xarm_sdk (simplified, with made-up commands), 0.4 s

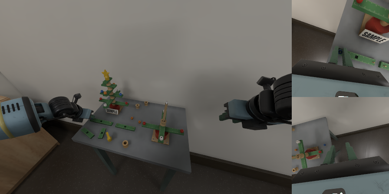R 441 -310 1012, 47 -13 -87, -25 -97 1, 34. L 605 336 832, 49 -7 -87, -14 -99 0, 14. Base. Head 0 38. Camera 209 0 1299, 79 0 -62, 0 -100 0
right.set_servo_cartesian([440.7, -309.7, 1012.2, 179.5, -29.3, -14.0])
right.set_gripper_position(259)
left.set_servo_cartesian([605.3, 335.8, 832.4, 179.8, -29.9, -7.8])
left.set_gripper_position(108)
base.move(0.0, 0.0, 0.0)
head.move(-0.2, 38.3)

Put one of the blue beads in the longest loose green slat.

right.set_servo_cartesian([440.7, -309.5, 1011.9, 179.5, -29.1, -14.0])
left.set_servo_cartesian([605.3, 335.7, 826.7, 179.8, -29.9, -7.9])
left.set_gripper_position(0)
